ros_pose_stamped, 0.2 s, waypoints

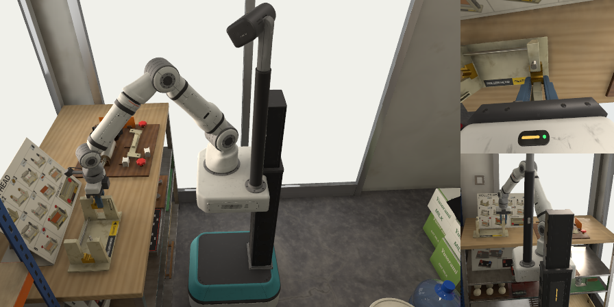R 525 258 108, 2 0 -100, 2 -100 0, 25. Base. Camera 84 1231 1099, -4 -78 -62, -100 4 1
pose: {position: {x: 0.5248, y: 0.2581, z: 0.1081}, orientation: {x: -1.000, y: -0.009, z: -0.011, w: 0.000}}
gripper: {position: 0.0246}
base: {forward: 0.0000, left: 0.0000, turn_left: 0.000}

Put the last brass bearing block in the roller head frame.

pose: {position: {x: 0.5250, y: 0.2572, z: 0.0808}, orientation: {x: -1.000, y: -0.009, z: -0.012, w: 0.000}}
gripper: {position: 0.0000}
base: {forward: -0.0001, left: 0.0000, turn_left: 0.000}
